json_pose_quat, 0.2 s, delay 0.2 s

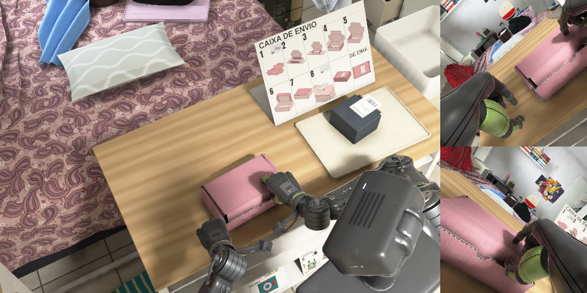R 428 -109 82, 45 -5 -89, 89 -9 46, 15, tips 15 33 121, 15 83 125, 7 43 74, -10 40 66, -21 39 60. L 398 105 105, 23 -9 -97, -92 31 -24, 10, tips 16 -29 124, 15 -65 125, 6 -44 74, -10 -40 66, -21 -39 59. Base. Camera -99 410 1347, 48 -33 -81, -62 -78 -5
{"right": {"position": [0.428, -0.109, 0.082], "rotation": [0.176, 0.723, 0.650, 0.155], "gripper": 0.015, "thumb": [0.015, 0.033, 0.121], "index": [0.015, 0.083, 0.125], "middle": [0.007, 0.043, 0.074], "ring": [-0.010, 0.040, 0.066], "little": [-0.021, 0.039, 0.060]}, "left": {"position": [0.398, 0.105, 0.105], "rotation": [0.067, -0.578, 0.807, -0.101], "gripper": 0.010, "thumb": [0.016, -0.029, 0.124], "index": [0.015, -0.065, 0.125], "middle": [0.006, -0.044, 0.074], "ring": [-0.010, -0.040, 0.066], "little": [-0.021, -0.039, 0.059]}, "base": [0.000, 0.000, 0.000]}

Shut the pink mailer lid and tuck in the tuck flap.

{"right": {"position": [0.430, -0.111, 0.059], "rotation": [0.180, 0.723, 0.650, 0.149], "gripper": 0.020, "thumb": [0.015, 0.024, 0.124], "index": [0.016, 0.075, 0.125], "middle": [0.007, 0.043, 0.071], "ring": [-0.010, 0.040, 0.064], "little": [-0.021, 0.039, 0.058]}, "left": {"position": [0.399, 0.105, 0.104], "rotation": [0.066, -0.578, 0.807, -0.100], "thumb": [0.015, -0.029, 0.124], "index": [0.015, -0.064, 0.125]}}
